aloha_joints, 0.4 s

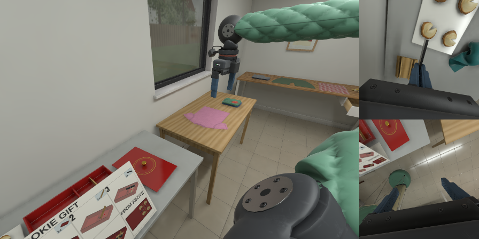R joints 36 126 -27 126 122 -85 15, 414 -594 1386, 0 0 -100, 0 -100 0, 110. L joints 84 58 -102 87 -93 72 -48, 821 484 946, 0 1 -100, -98 -21 0, 4. Torso joints 805. Base. Head -45 30. Camera 123 -64 1589, 61 -61 -51, -70 -71 0
[1.459, 1.017, -1.782, 1.517, -1.624, 1.260, -0.843, 0.03, 0.634, 2.203, -0.472, 2.191, 2.123, -1.480, 0.255, 1.00, 0.805, 0.000, 0.000, 0.000, -0.777, 0.527]

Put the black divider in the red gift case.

[1.462, 0.926, -1.781, 1.594, -1.652, 1.274, -0.671, 0.00, 0.639, 2.204, -0.478, 2.194, 2.122, -1.477, 0.254, 1.00, 0.807, 0.000, 0.000, 0.000, -0.777, 0.527]
